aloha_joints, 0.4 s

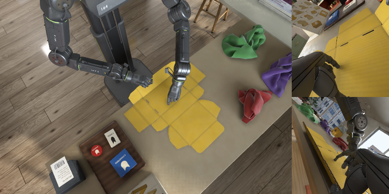R joints -9 29 -39 103 6 -12 8, 389 -51 39, 40 28 -87, 65 59 48, 25, tips 15 13 92, 13 64 92, 5 37 63, -8 34 56, -18 33 50. L joints 40 15 -64 61 61 -40 -29, 532 7 13, 0 0 -100, -51 86 0, 49, tips 12 3 103, 12 -81 104, 5 -37 62, -8 -34 55, -18 -33 50. Torso joints 831. Base. Camera 773 -297 944, -33 19 -92, 61 79 -6
[0.696, 0.255, -1.109, 1.056, 1.060, -0.703, -0.500, 0.61, 0.012, 0.003, 0.103, 0.012, -0.081, 0.104, 0.005, -0.037, 0.062, -0.008, -0.034, 0.055, -0.018, -0.033, 0.050, -0.149, 0.511, -0.682, 1.806, 0.097, -0.217, 0.148, 0.31, 0.015, 0.013, 0.092, 0.013, 0.064, 0.092, 0.005, 0.037, 0.063, -0.008, 0.034, 0.056, -0.018, 0.033, 0.050, 0.831, 0.000, 0.000, 0.000]

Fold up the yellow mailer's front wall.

[0.689, 0.241, -1.110, 1.015, 1.080, -0.684, -0.536, 0.58, 0.013, 0.001, 0.104, 0.012, -0.081, 0.104, 0.005, -0.037, 0.062, -0.008, -0.034, 0.055, -0.018, -0.033, 0.049, 0.175, 0.511, -0.815, 1.753, 0.300, -0.574, 0.140, 0.26, 0.012, 0.017, 0.089, 0.013, 0.064, 0.092, 0.005, 0.037, 0.063, -0.008, 0.034, 0.056, -0.018, 0.033, 0.050, 0.830, 0.000, 0.000, 0.000]
